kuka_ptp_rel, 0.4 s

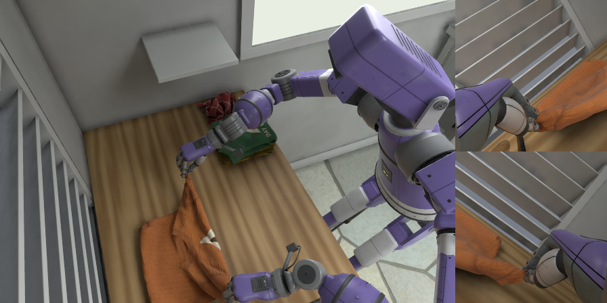R joints 54 52 -37 108 18 -45 45, 600 -237 900, 43 5 -90, 90 11 43, 0, tips 14 43 124, 22 53 127, 5 43 123, -13 47 122. L joints 82 60 -79 118 5 -50 77, 563 177 900, 42 -7 -90, -89 15 -43, 0, tips 16 -42 125, 22 -55 127, 4 -49 124, -13 -47 122. Torso joints 424. Base. Camera 645 427 1823, -17 -60 -78, -96 28 0

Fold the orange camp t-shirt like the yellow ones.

R: PTP_REL {A1 -1.94, A2 3.07, A3 -1.95, A4 3.22, A5 5.50, A6 -5.68, A7 -0.63}
L: PTP_REL {A1 0.56, A2 0.73, A3 -3.97, A4 2.89, A5 7.08, A6 -3.54, A7 -2.44}
